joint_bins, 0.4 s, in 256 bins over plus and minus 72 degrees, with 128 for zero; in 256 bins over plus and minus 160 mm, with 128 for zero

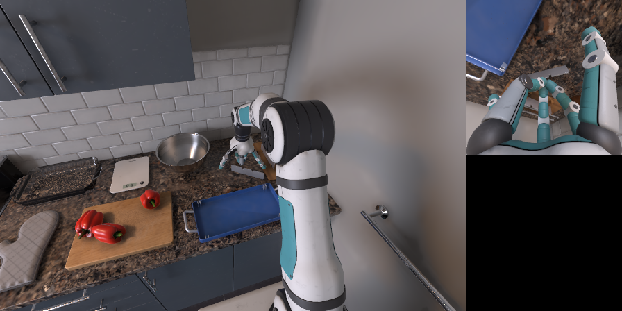R joints 5 30 92 -2 53 12, 657 -57 1049, 10 -4 -99, 96 -27 10, 0, tips 0 -5 145, 90 -29 145, 6 5 146, -6 5 146, -97 -32 142. Torso joints 723. Base. Head -16 41. Camera 24 163 1677, 72 -21 -66, -28 -96 0

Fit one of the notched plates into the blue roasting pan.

131 138 118 129 133 138 25 128 112 133 142 123 120 138 141 133 118 141 133 119 125 120 128 128 128 128 128 128
